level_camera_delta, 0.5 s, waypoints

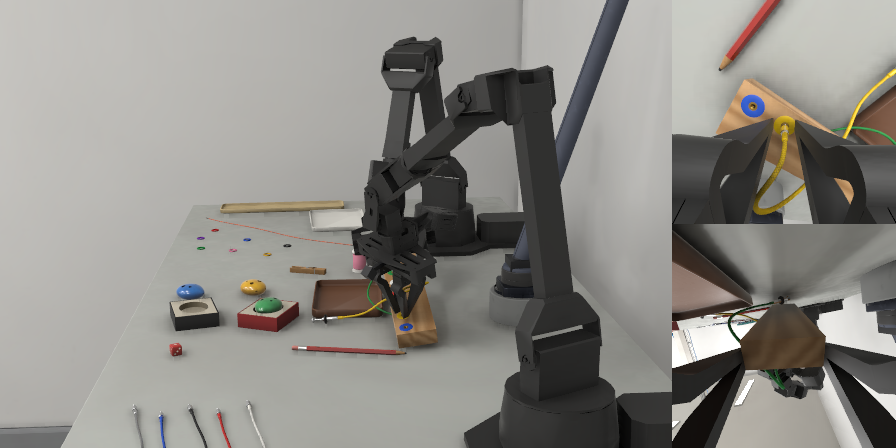R 99 452 1552, 4 18 -98, 99 -14 2, 60. L 92 475 1369, 14 97 22, -55 -11 83, 20. Camera 527, -1 24 97, 100 2 0

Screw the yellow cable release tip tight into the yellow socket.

R500500500500500500496 L500500500485391475499
